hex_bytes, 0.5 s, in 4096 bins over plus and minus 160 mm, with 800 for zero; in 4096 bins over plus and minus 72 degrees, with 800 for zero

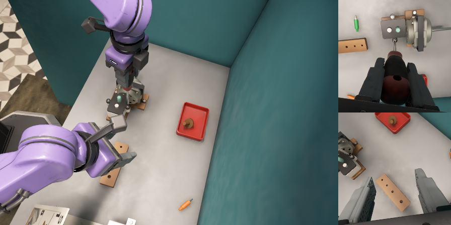R -36 561 198, 45 81 38, 65 0 -76, 60. L -31 554 380, 0 100 0, 53 0 85, 32. Camera 788, 12 88 45, 99 -13 0

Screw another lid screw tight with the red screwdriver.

8008008008008008005C880A7F5844802804CC7FD6
